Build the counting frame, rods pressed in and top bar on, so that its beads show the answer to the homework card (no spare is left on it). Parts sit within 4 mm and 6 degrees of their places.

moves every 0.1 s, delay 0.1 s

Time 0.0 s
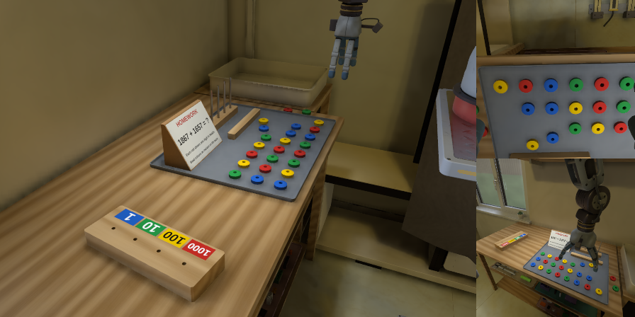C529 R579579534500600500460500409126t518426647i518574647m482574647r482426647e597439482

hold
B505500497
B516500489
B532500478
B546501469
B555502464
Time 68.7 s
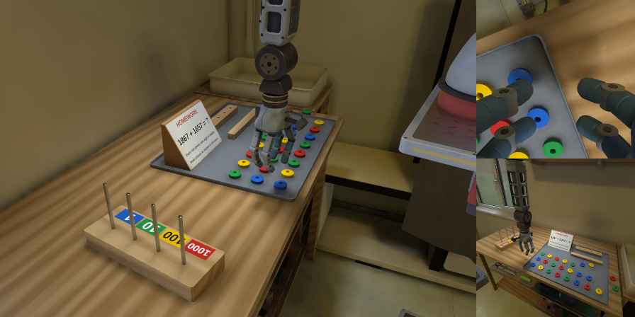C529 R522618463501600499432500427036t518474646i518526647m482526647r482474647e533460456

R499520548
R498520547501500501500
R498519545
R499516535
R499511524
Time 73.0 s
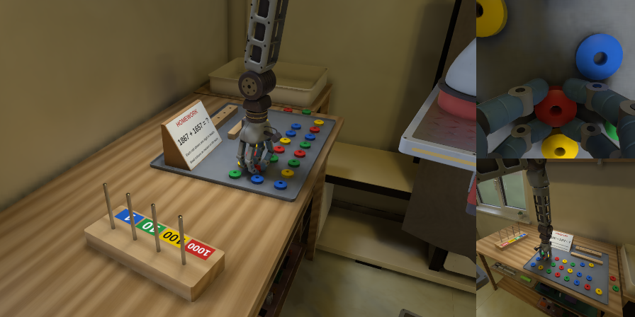C529 R513639491500600500426500433011t519487646i518514646m482511646r482489646e533485478

R491478478
R486477467
R483477460
R482477457
R482478455
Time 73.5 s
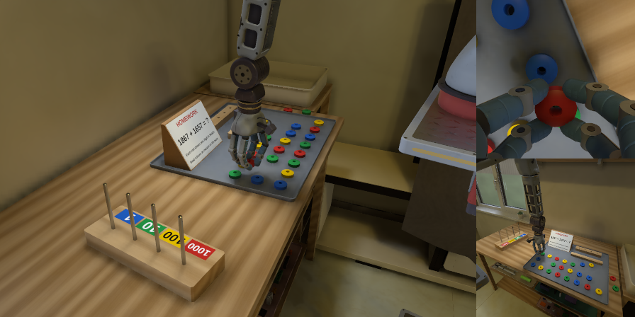C529 R507627476500600500426500433011t519487646i518514646m482511646r482489646e530474467

R481478456
R481479455
R481480455
R481480455
R481480455
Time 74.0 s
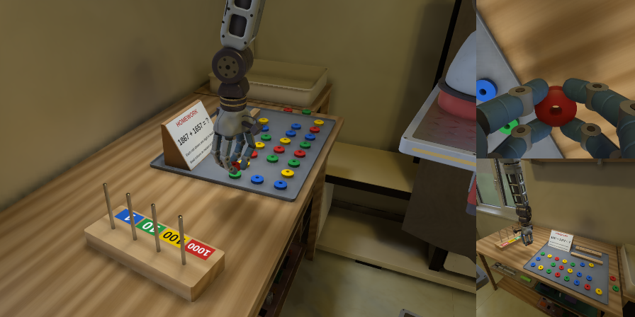C529 R497615452500600500426500433011t519487646i518514646m482511646r482489646e527464446

R481480454
R481481455
R481481455
R480481454
R480481454
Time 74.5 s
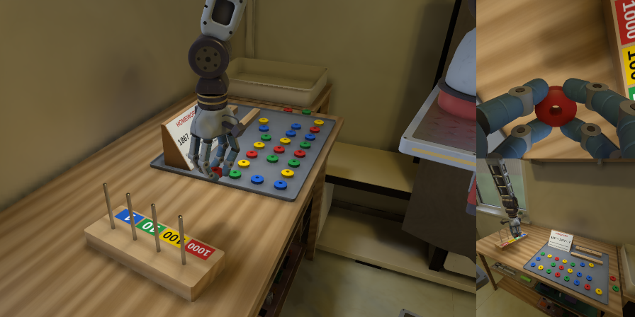C529 R487605428500600500426500433011t519487646i518514646m482511646r482489646e528457427

R480483454
R480483454
R480484454
R481486455
R483490460500500500500
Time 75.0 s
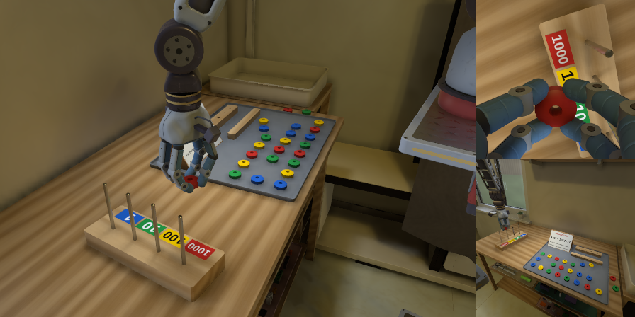C529 R476596403500600500426500433011t519487646i518514646m482511646r482489646e530455411

R487494470
R492498482
R497500492
hold
Ri501484493m501486494r501515494
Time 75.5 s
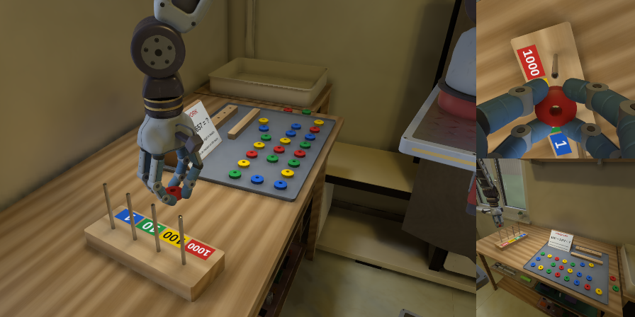C529 R472593392500600500426500433011t519487646i518514646m482511646r482489646e530457403

hold
hold
R505509495
R509518491
R508520493
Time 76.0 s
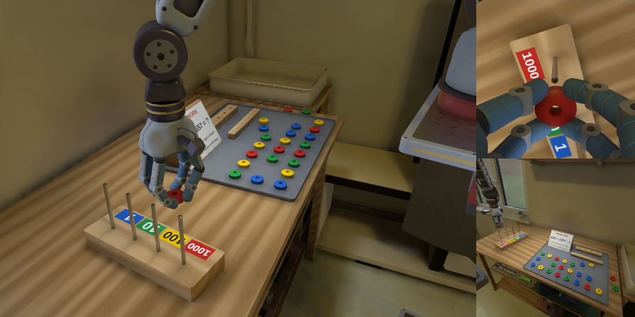C529 R473596391500600500426500433010t519487646i518514646m482511646r482489646e529457403

R503515498
R501513500
R499511500
R499507500t499511495i501484493m501486494r501515493
Ri501484493m501486494r501515493
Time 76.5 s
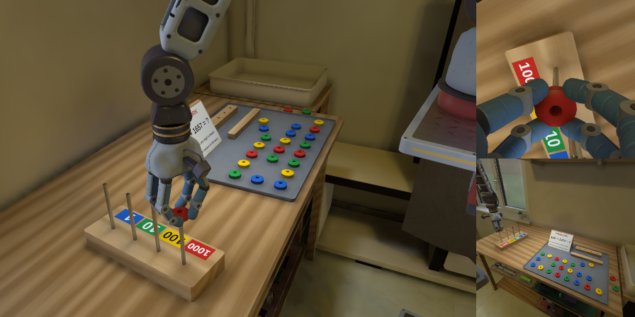C529 R474604389500600500426500433010t519487646i518514646m482511646r482489646e527462401

Ri501484493m501486494r501515493
Ri501484493m501486494r501515494
R500503500t499508497i501488495m501489496r501511496
R500520500t500503499i500496499m500496499r500504499
R500540500t500499500i500501500m500501500r500500499
R500551500r500499500
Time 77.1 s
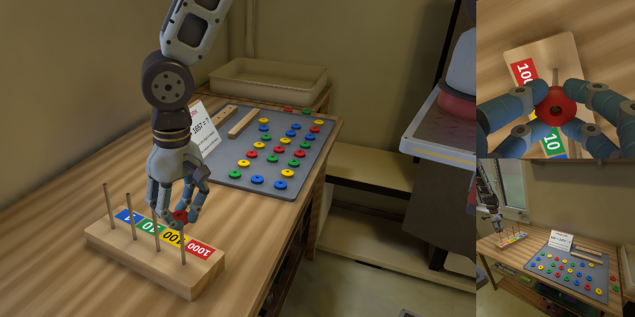C529 R474607389500600500426500433011t519487646i518514646m482512647r482488647e525465401

R501549500t500499500
R500534500500500501500i500501500m500501500r500499500
R500514500t500497500i500503500m500503500r500497500
R500490500t499493500i500507500m500509500r500491500
R500472500t499488499i500511499m500514499r500488499
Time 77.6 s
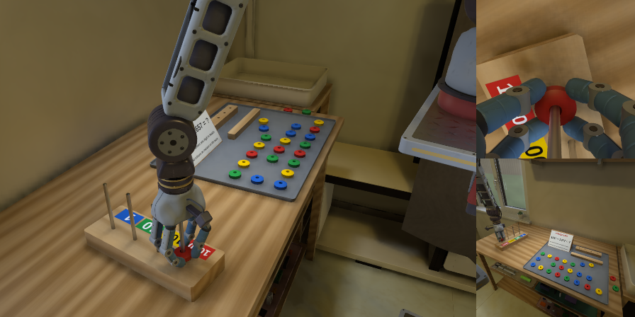C529 R474627389500600500426500433016t519484646i518517647m482514647r482486647e519481399

R500456501t499491500i500508500m500511500r500490500
R501448504m500506500
R504449514m500501500
R509457526
R513473540500499499500t500501500
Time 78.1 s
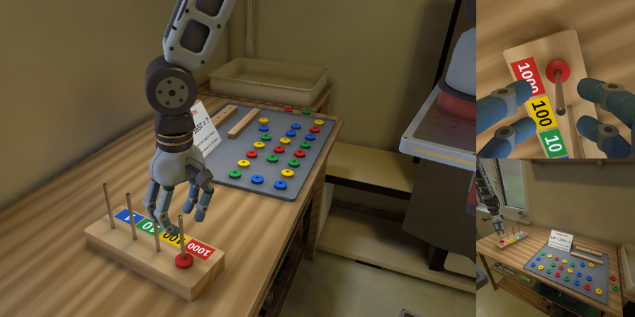C529 R475605392499600500426499433037t518473646i518526646m482526647r482474647e526463402

R515488549
R516501554500498499500
R517507554500498500500
R517512554501498500500
R517514553501498500500
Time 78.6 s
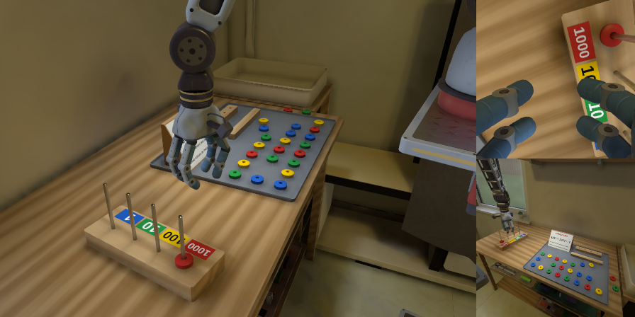C529 R483599417500600499428499431036t518474646i518526646m482526646r482474647e530454419

R516516553500497500500
R516516553500497500500
R516517552501497500500
R516517552501497500500
R516517552
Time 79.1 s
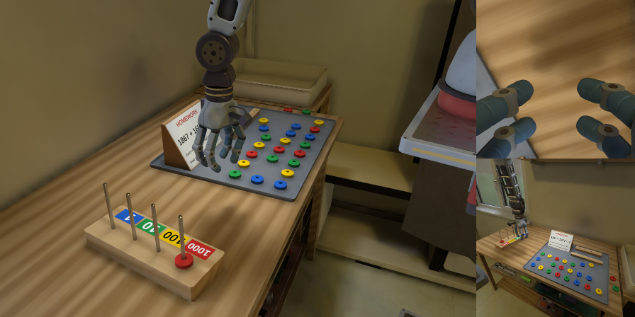C529 R491607446499600500431499428036t518474646i518526646m482526646r482474647e529458438

R516517552500498500500
R516518552500497500500
R516518553501497500500
R515518552501497500500
R516518552
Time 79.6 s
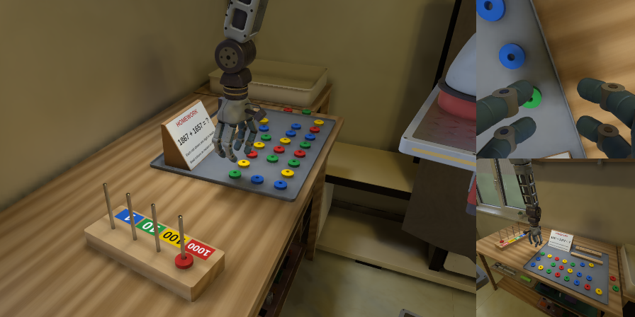C529 R500617474500600500435499424036t518474646i518526646m482526646r482474647e531466460

R516517552500498500500
R516517552500498500500
R516517552501498500500
R515516549
R512513539500499500500
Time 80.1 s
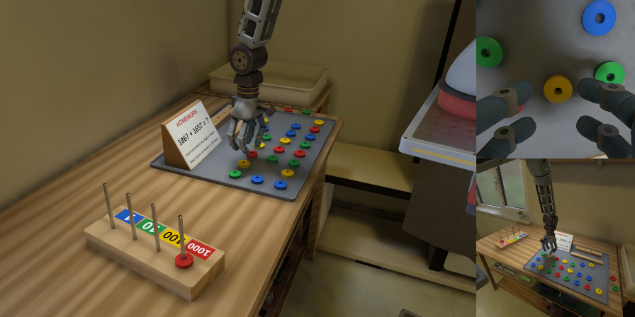C529 R508626501500600500438499422036t518474646i518526646m482526646r482474647e538476480

R509509528
R505505515
R501502505501500500500
hold
hold
